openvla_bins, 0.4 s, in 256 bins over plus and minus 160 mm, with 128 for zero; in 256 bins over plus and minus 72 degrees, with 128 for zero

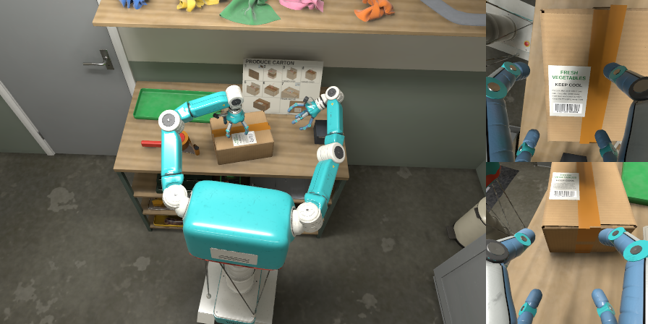R 255 -207 1828, -78 46 43, 28 -36 89, 90, tips 0 -52 124, 51 0 123, 0 52 124, -52 0 123. L -34 -162 1773, 1 54 84, -84 -45 30, 100, tips 0 57 123, 58 0 123, 0 -57 123, -57 0 123. Base. Camera 1642, 0 -54 -84

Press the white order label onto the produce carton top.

128 128 128 128 128 128 183 128 128 128 128 128 128 128 128 128 128 128 128 89 127 99 128 128 128 203 128 128 128 128 128 128 128 128 128 128 128 128 128 128 128
